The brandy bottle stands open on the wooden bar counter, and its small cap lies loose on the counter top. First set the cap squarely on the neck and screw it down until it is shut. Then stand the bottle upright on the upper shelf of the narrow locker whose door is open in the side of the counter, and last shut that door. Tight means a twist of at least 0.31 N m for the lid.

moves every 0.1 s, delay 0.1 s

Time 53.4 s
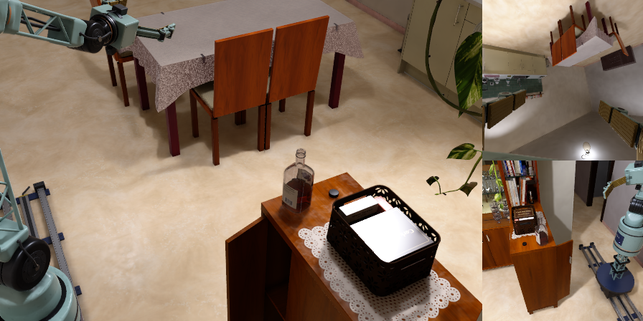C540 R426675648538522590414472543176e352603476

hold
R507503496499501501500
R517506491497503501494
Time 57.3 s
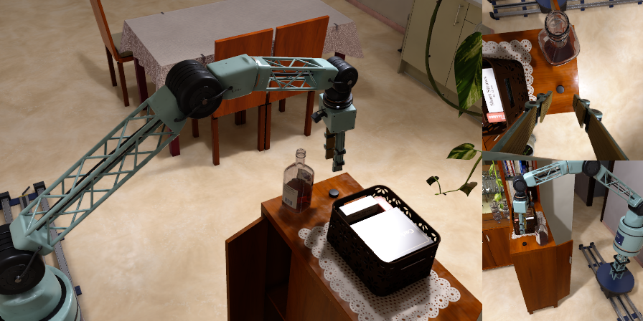C540 R580782588506600504479498598056e470675531

R508543500498500503500
R506535499498501502500
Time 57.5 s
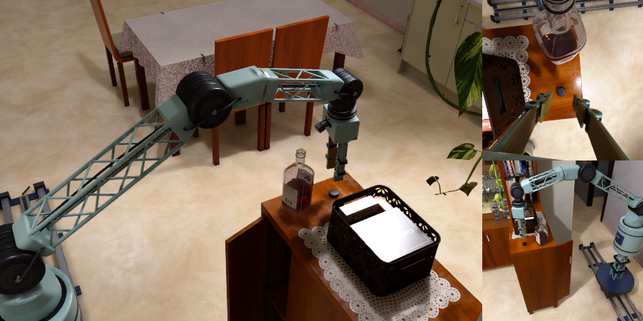C540 R582792588503600502479499598056e475684533

R505529500499501501500
R503520500500500501500
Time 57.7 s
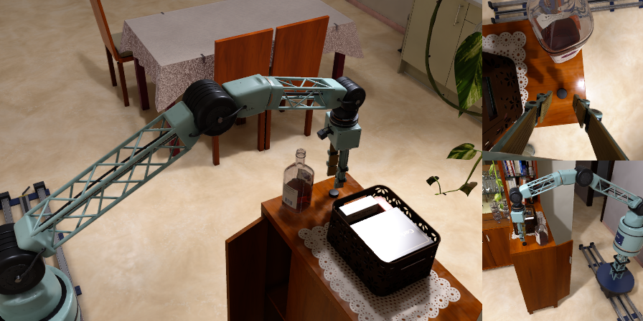C540 R583800588501600500480500598056e479691535

R502512500
R501506500500500500500
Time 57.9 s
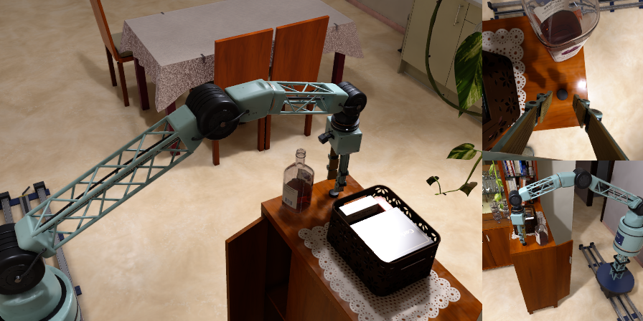C540 R584803588500600500480500598056e480695535

hold
hold
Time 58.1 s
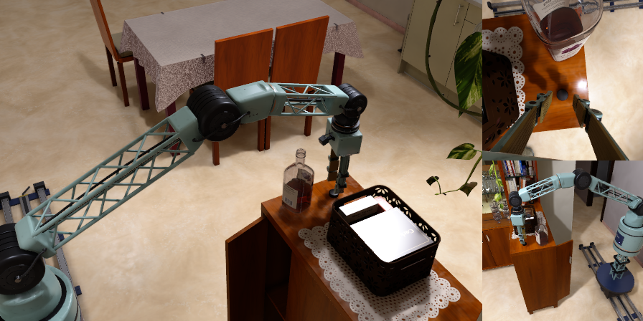C540 R584804588500600500480500598057e481696535

hold
R500508500500500500497
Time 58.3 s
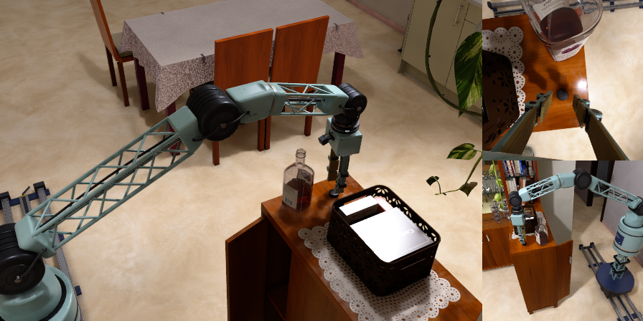C540 R584804588500600500480500598056e481696535

R500516500500500500496
R499521500
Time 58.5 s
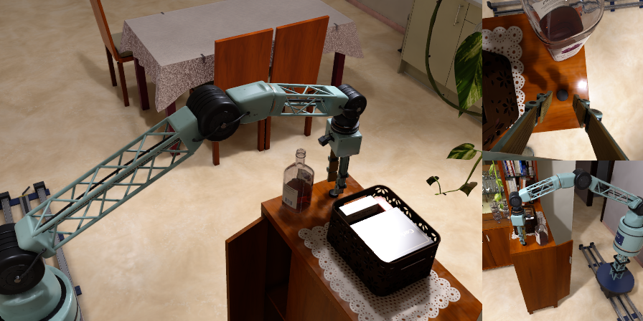C540 R584806588500600500480500598056e481696535

R499517499
R499513499
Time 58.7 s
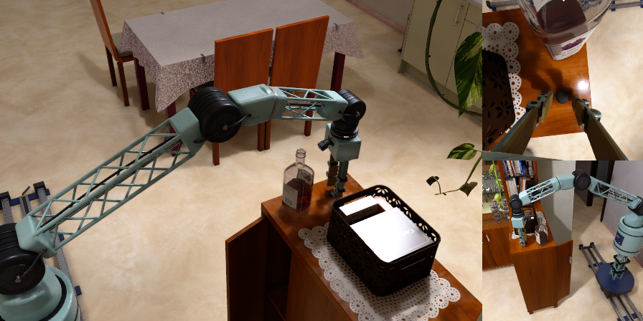C540 R584811587499600500480500598053e482698536

R500509500
R499505500
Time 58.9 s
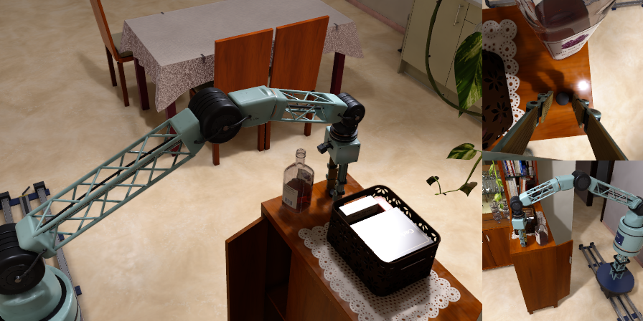C540 R584813587500600500480500598053e482698536

hold
hold
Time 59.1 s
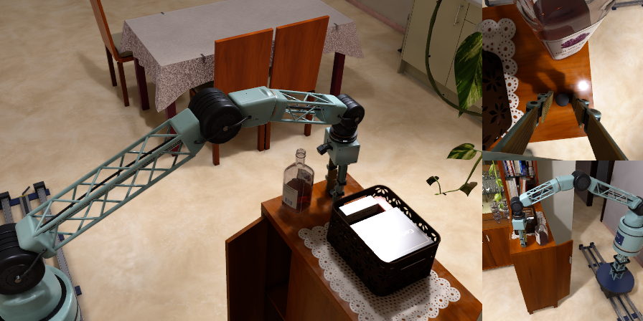C540 R584814587500600500480500598053e482698536

R500500500500500500460
R500500500500500500460
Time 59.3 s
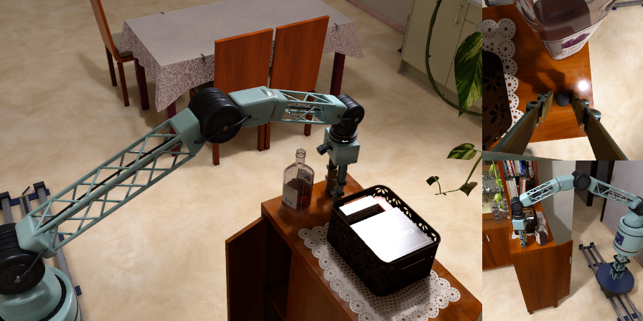C540 R584814587500600500480500598053e482698536

R500500500500500500460
R500500500500500500460
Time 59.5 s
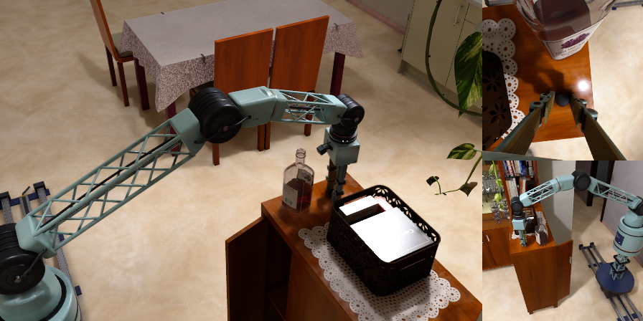C540 R584814587500600500480500598037e482698536

R501500500500500500490
R501500500500500500490
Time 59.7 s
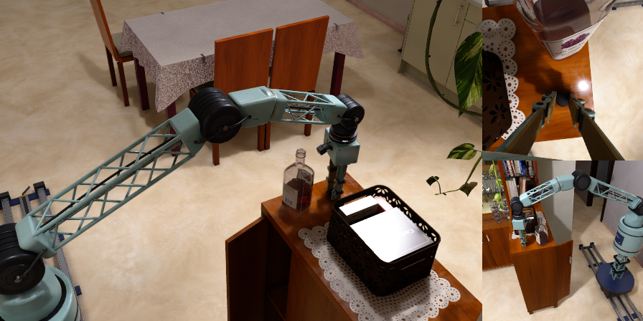C540 R584814587500600500480500598034e482698536

R500500500500500500490
hold
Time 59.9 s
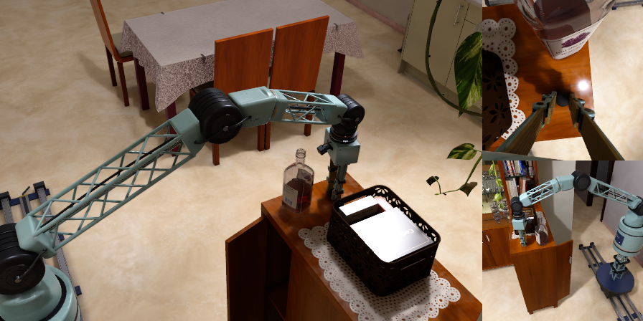C540 R584814587500600500480500598034e482699536

hold
hold
hold
